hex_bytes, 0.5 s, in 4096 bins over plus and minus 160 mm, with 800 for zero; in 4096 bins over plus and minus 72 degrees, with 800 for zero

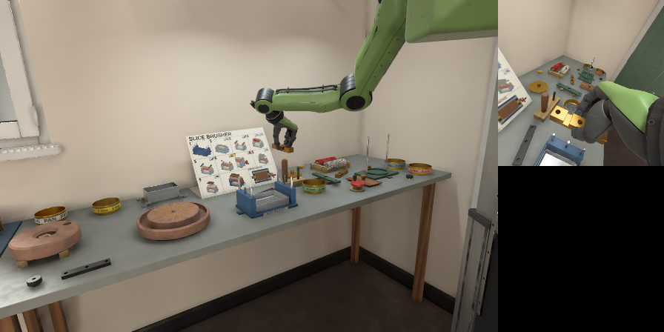R 124 202 1093, -8 96 27, 88 -6 47, 19, tips 15 25 124, 24 59 125, 7 59 125, -10 43 56. Base. Camera 438, -1 25 97, 100 5 0

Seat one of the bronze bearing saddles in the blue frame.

7697E4A36800800800F40800800800800800800800800800800800800800800800
